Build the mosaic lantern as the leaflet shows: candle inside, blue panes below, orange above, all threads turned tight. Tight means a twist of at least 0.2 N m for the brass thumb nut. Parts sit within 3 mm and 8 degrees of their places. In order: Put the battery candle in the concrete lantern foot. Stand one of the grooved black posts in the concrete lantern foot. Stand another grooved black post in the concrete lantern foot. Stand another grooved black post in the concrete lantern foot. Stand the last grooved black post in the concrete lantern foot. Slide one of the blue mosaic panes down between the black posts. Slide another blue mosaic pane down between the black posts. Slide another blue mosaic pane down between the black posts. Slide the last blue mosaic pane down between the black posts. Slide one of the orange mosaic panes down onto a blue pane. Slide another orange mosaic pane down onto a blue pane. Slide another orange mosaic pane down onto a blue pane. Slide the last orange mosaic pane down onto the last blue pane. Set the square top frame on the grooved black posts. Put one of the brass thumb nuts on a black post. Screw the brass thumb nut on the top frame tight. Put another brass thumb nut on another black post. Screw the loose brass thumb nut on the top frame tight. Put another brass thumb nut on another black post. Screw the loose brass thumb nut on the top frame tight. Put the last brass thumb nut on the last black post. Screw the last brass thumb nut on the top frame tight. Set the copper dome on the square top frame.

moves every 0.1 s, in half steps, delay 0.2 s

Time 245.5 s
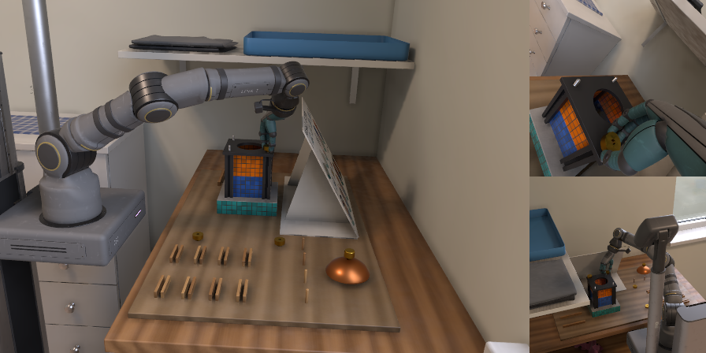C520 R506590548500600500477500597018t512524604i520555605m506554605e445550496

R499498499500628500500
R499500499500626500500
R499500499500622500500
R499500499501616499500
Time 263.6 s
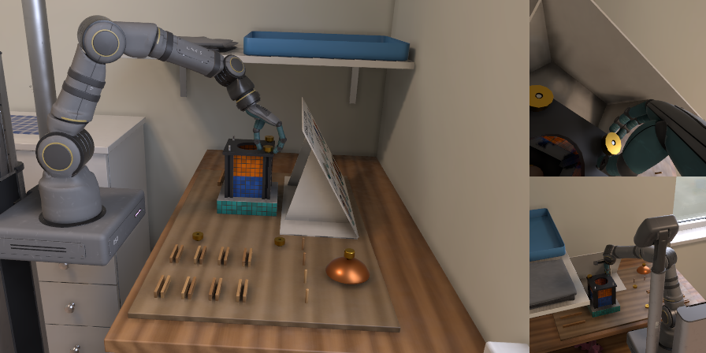C520 R506590548499600500598501480033t513516604i520561605m506562606e414524515

R504498499503392500500
R504498499503388500500e549528419
R504496501504382501500
R503496500504378501500
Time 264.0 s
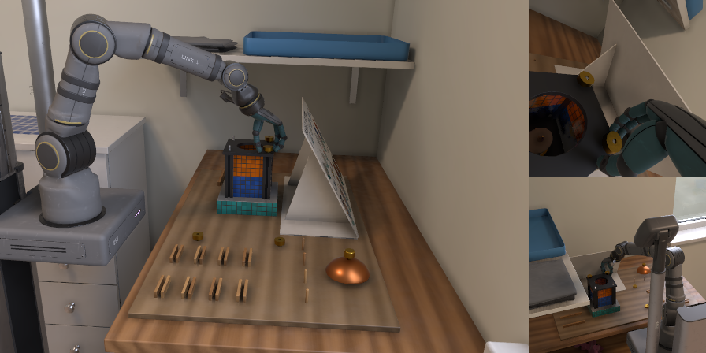C520 R506590548500600498587501549033t513516604i520561605m506562606e413523507

R503496500504376501500
R501498499504376501500
R501500499503376500500
R500502497501382501500t500504500i500496500m500495499
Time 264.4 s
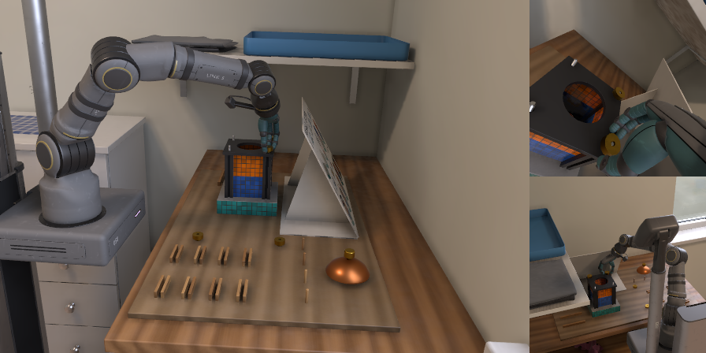C520 R506590548500600499527501596033t513516604i520561605m506562606e428534492

R500502497501400501500t500505500i500495500m500494499
R499502499499422501500t500505500i500495500m500494500
R499500499499452501500t500505500i500495500m500495500
Rt500504500m499500500
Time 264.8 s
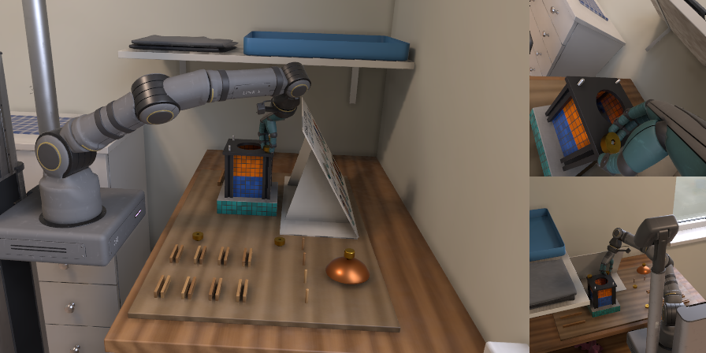C520 R506590548500600501458499591025t513520604i520558605m506557605e446551497

R500498497500494500500t500504500i500500499m500501500
Rt500502499i499497499m500498499
Rt500505499i499495499m500495499
Rt500506498i499494499m500494498
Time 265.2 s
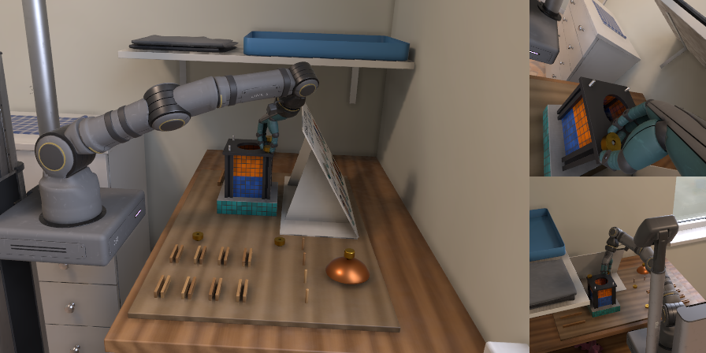C520 R506590548500600500444500583021t513523605i520557605m505557605e450557505

hold
R500498497500506500500
R500498497500528500500
R500498497500556500500t501508498i499494498
R499498499500588500500t501509498m500495499
R499498499500608500500
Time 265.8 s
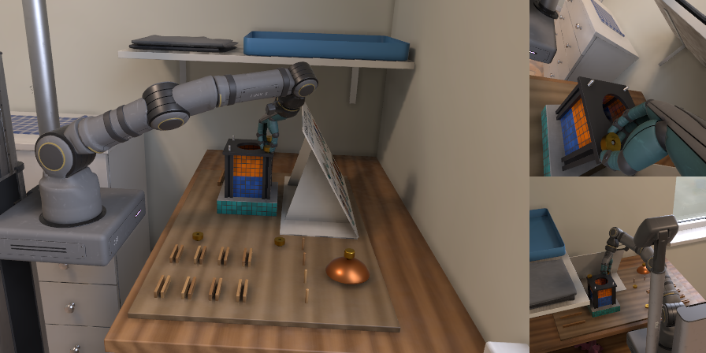C520 R506590548500600500449500586019t513524604i520556605m506555605e449556503

R499498499500618500500i499494499
R499498499500622500500
R499498499501622499500
R500500497501622499500
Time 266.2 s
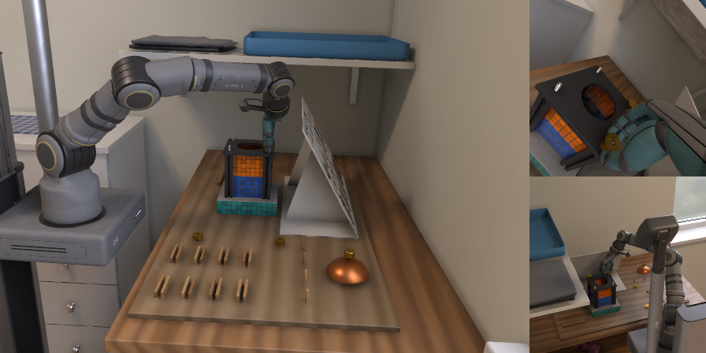C520 R506590548500600499509501600019t512523604i520555605m506554605e435540491

R500502497500620500500
R499500499500618500500t503510497
R499500499500612500500
R499498499501608499500
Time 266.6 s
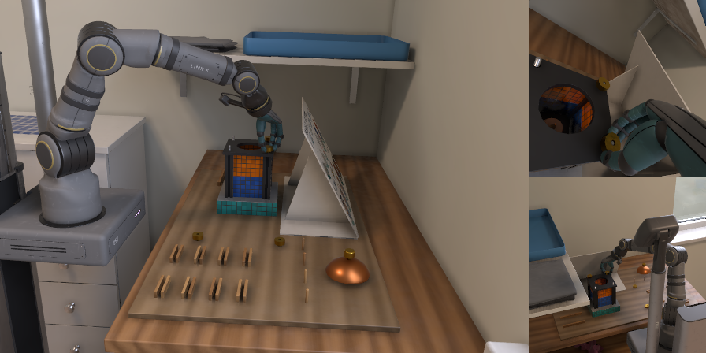C520 R506590548499600499576501565018t511523604i520554605m506554605e417526501

R501498499500598497500
R501498499500586497500
R501498499500560497500
R501498499499532499500
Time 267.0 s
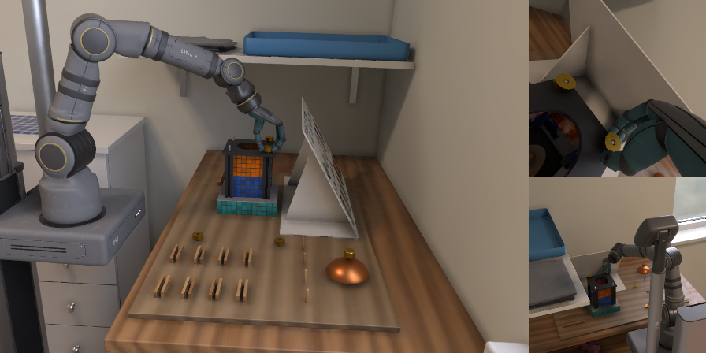C520 R506590548499600500600501502018t511524604i520555606m506554605e411523512

hold
Rt505510498
hold
Rt506511498m499495498
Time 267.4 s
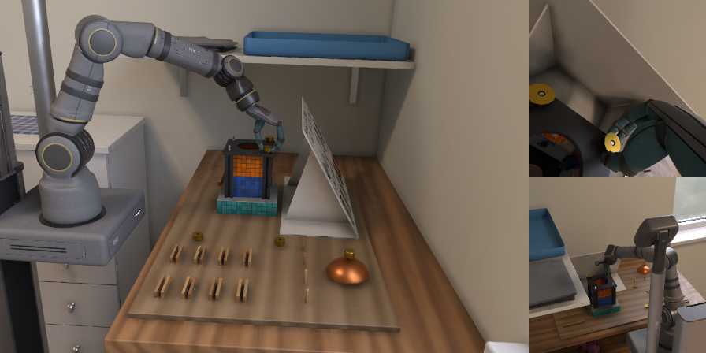C520 R506590548500600500597500475018t511523604i520554605m506554605e413523515

R501498499500512500500t506518494i499492497m499492496
R501498499500528500500t506521493i499490497m499491496
R503498500500548500500t506522492i498489496m499490496
R503498500500562500500
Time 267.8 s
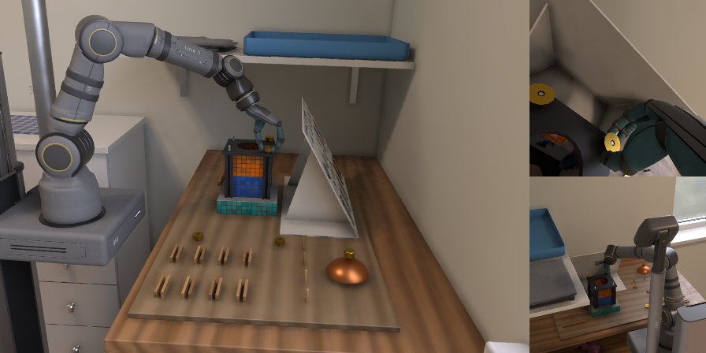C520 R506590548500600500596500473018t511523604i520554605m505553605e413523515

R503498500500572500500
R501498499500576500500e552530527
R501498499500570500500
R501498499500558500500t509522492
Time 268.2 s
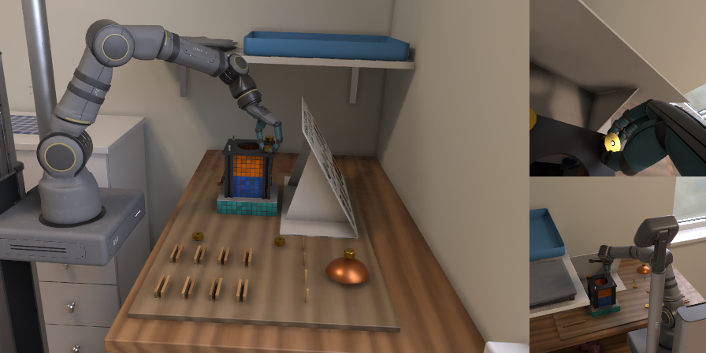C520 R506590548500600500581500442017t510524604i520553605m504552605e419526519

R501498499500540500500
hold
hold
Rt511522492
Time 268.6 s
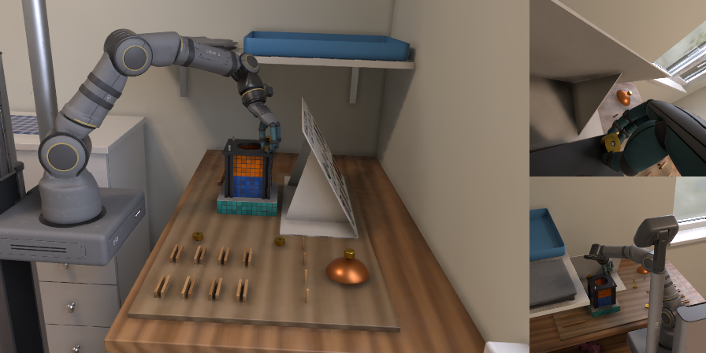C520 R506590548500600500554500416017t509524604i520553605m504553605e427531523

hold
hold
R501498499500510500500
R501498499500524500500t512522492
R501498499500540500500
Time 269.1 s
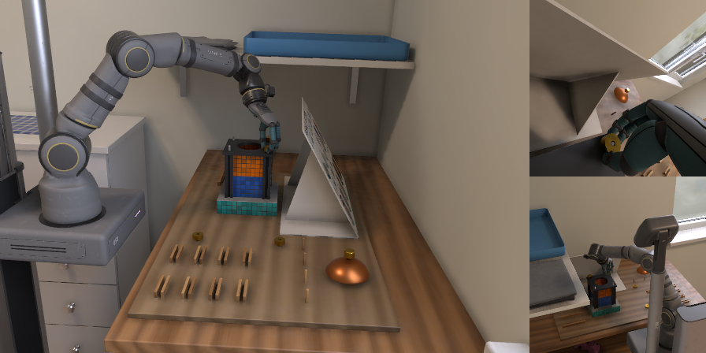C520 R506590548500600500551500414017t509524604i520553605m504553605e427532523

R501498499500552500500
R501498499500554500500t513523492
R501498499500548500500
R501498499500532500500
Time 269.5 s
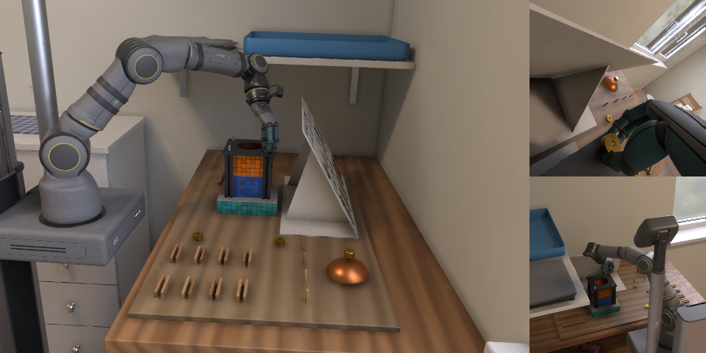C520 R506590548500600500528500404017t509524604i520553605m504553605e431536526

Rt515522492i498488497
R503498497500506500500
hold
Ri497487495
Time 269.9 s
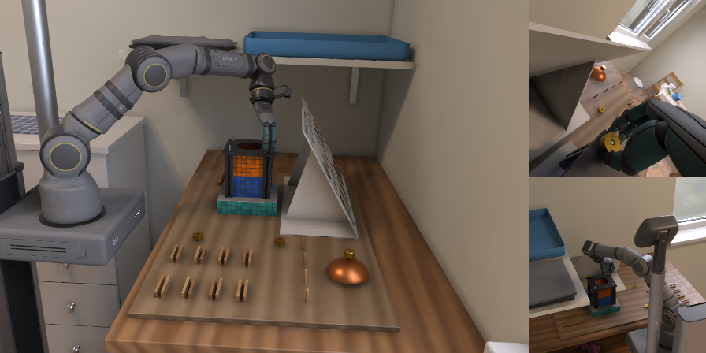C520 R505590548500600500511500401016t508525604i521554605m504552605e435541530

Rt513520493i497488496m500492497
R506498497501496499500t507509498i498495499m500497499
R504498499501486499500t500499500i500501500m500501500
R503498497500484500500i500501500m500501500
R503498497t501498500i500502500m500501500
Rt501498500i500502500m500502500
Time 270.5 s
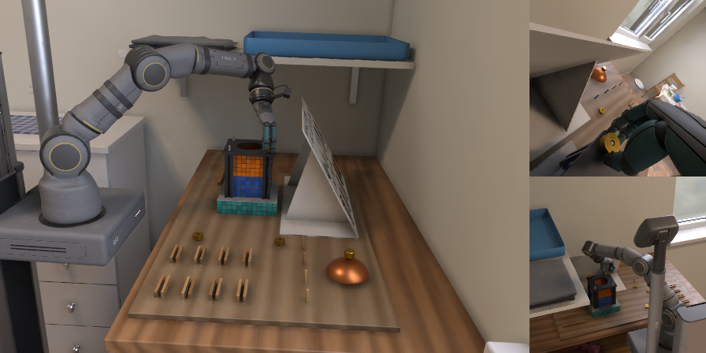C520 R506590548500600500514500401017t507524604i521554606m504553605e434540529

Rt501497500i500504500m500504500
Rt504493500i499507499m501508499
Rt506493500
Rt505497501i499503500m501504500
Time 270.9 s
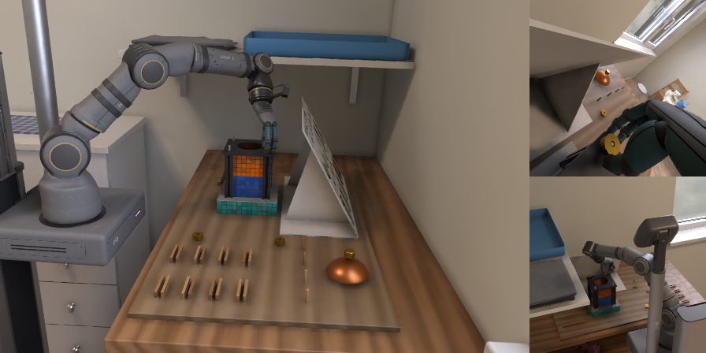C520 R506590548500600500519500402023t507521604i521557606m504556605e434539529

R500492497
R501472496
R503456483500498500500t500499500i500501500m501501500
R507460448500492500500t500499500
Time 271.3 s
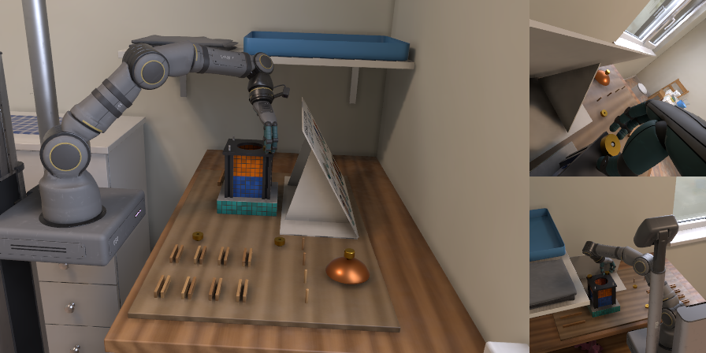C520 R506589548500600500519500402034t512516605i520562605m505562605e434539529

R513480414500484500500
R515508391500482500500m500501500
R515532388501480499500
R517548390500482500500
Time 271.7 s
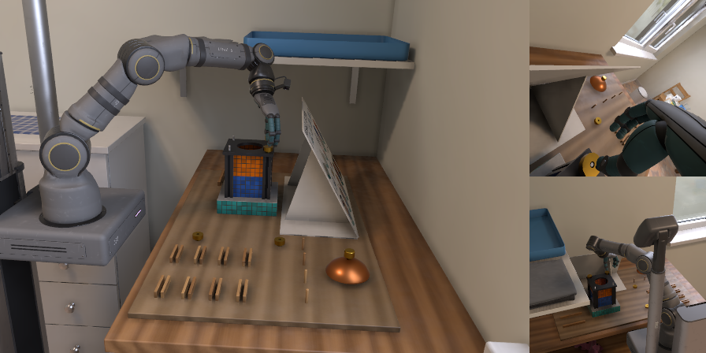C520 R507583540500600500523500403035t512515605i520563605m506563605e431535525

R515556394500482500500e484484453
R514566401500482500500
R513578411501484499500
R511590424500486500500
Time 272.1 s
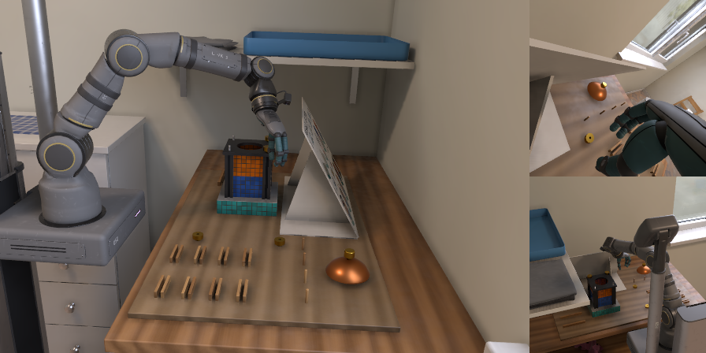C520 R511591520500600500535500406036t512515605i520563605m506563605e427530516

R510600436500490500500
R507606453500492500500
R504604467
R501588482
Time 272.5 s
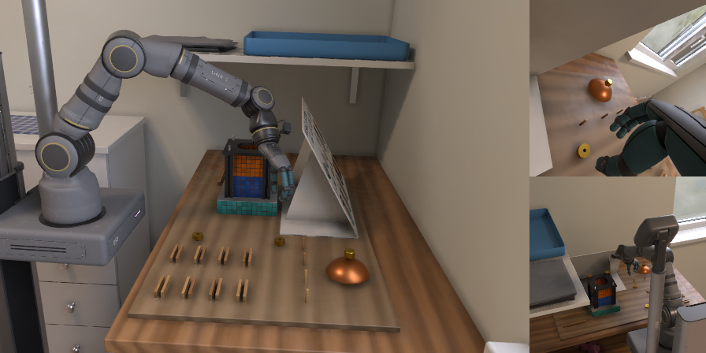C520 R513607505500600500543500410036t512515605i520563605m506563605e428531511

R500564492500498500500
R500534497
hold
hold
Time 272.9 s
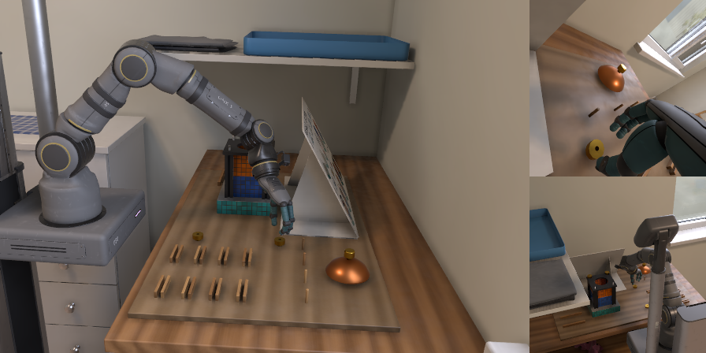C520 R513624500500600500546500411036t512515605i520563605m506563605e434535510

hold
R503514500
R506528500t500504500i500497500m500497500
R506534500t500506500i500495500m500495500
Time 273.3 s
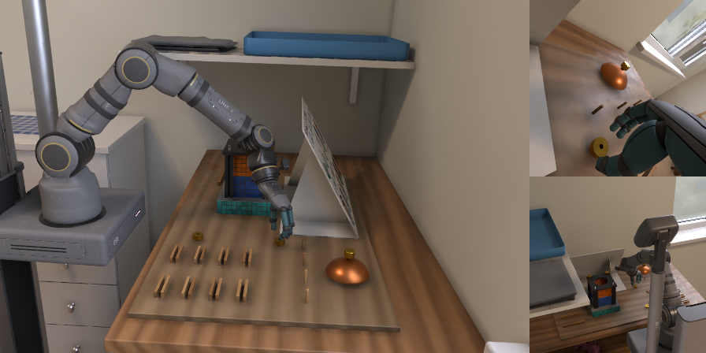C520 R513626500500600500546500411036t512515605i520563605m506563605e434536510

R503528500t500506500i500495500
R500516500t500505500i500494500m500495500
R500506500t500505500i500494500m500495500
Rt500505500i500494500m500495500
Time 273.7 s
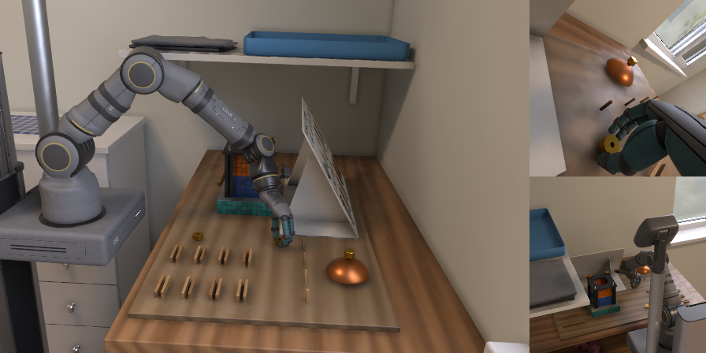C520 R514632501499600500546500411026t513521605i520558605m506559605e437539511

Rt500500499i500494500m500499500
Rt500503499i499498499m500499499
Rt501508498i499498499m500497499
Rt501512497i499497498m500496498
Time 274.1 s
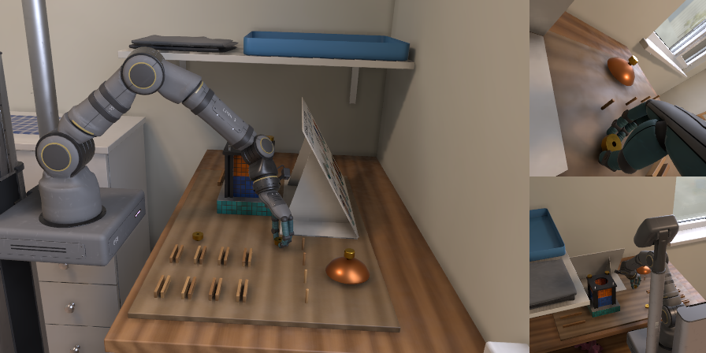C520 R514632501500600500546500411020t512522605i521553606m506556605e438539511

Rt501509498i499497499m500497499
Ri499496499m500496499
R499494499
R500474500t501508498
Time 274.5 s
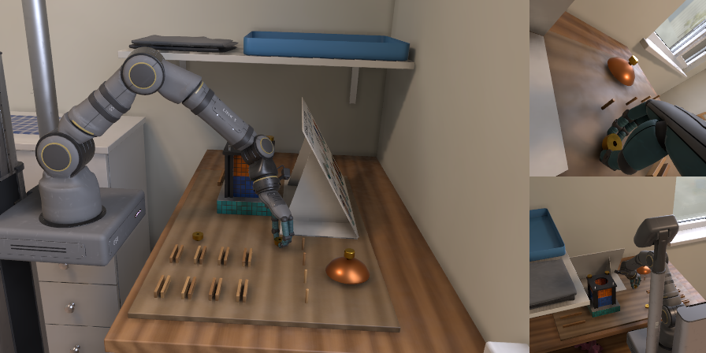C520 R514632501500600500546500411019t513524604i520554605m506556605e438539511

R499446501501496499500
R496416510501482499500t501509498
R489396520500468500500m499495498
R484390535500448500500t501510498i499495499
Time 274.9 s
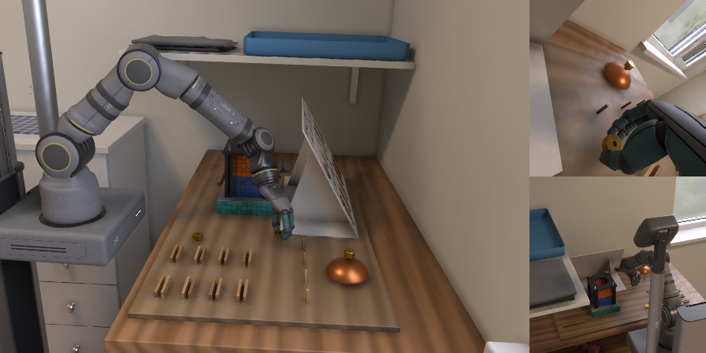C520 R514626501500600500548500412019t513524604i520554605m506556605e436537511

R480396545500432500500t501511497
R477410554500420500500i499494498
R475424557500416500500
R475438559500414500500
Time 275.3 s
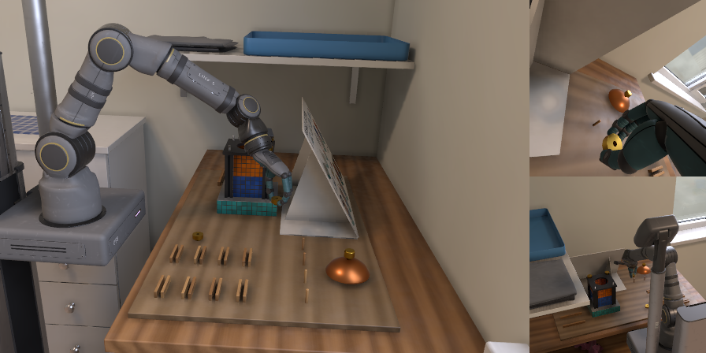C520 R511607508500600500575500434018t513524604i520554606m505555605e422527509

R475448559500412500500
R476456558500412500500
R477462559501412501500
R477466559501412501500
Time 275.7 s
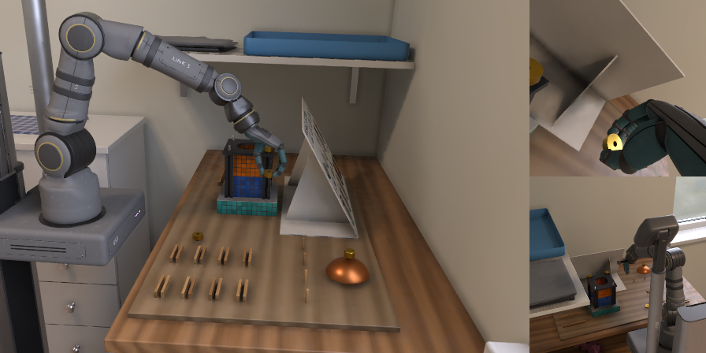C520 R506595519500600500599500484018t513524604i520554605m505555605e408521509

R477470559501412501500
R476474561503412500500
R476476561503412500500
R476478561503410500500
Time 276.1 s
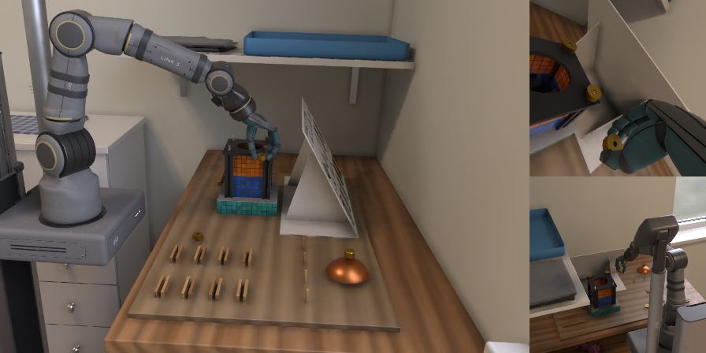C520 R501589530500600499592500539018t513524604i520554605m505555605e403520509

R476478561501410501500e541512467
R476480561503412503500t500510497i500495499m500494498
R475482559503412503500
R475482559501412501500
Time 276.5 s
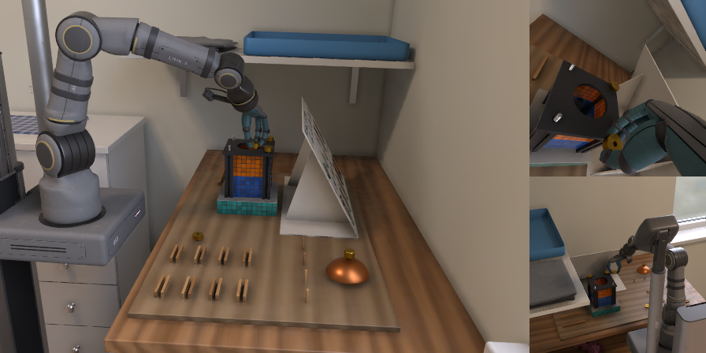C520 R496585542501600499556500583018t513524604i520554605m505555605e408522506

R476484561500412500500
R477486559500414500500
R476488558501414501500
R475490559501414501500
